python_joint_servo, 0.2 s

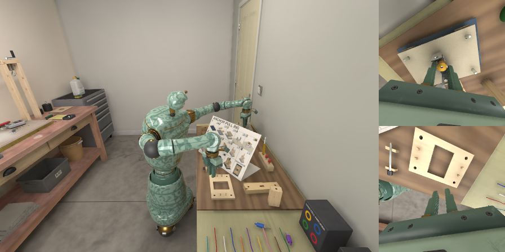R joints 133 39 -107 88 -107 111 -56, 586 -231 132, 0 0 -100, 91 -41 0, 17. L joints 110 75 -77 77 -142 132 124, 517 557 96, 1 0 -100, -15 -99 0, 26. Torso joints 163. Base. Camera 929 -913 765, -52 75 -41, 83 55 -5
right.servo_j([2.327, 0.685, -1.861, 1.531, -1.860, 1.940, -0.981])
right.gripper.move(0.017)
left.servo_j([1.925, 1.307, -1.348, 1.341, -2.470, 2.312, 2.170])
left.gripper.move(0.026)
torso.move(0.163)
base.move(0.000, 0.000, 0.000)

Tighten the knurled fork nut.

right.servo_j([2.336, 0.686, -1.860, 1.533, -1.860, 1.947, -0.983])
left.servo_j([1.968, 1.309, -1.409, 1.338, -2.435, 2.284, 2.544])
torso.move(0.161)
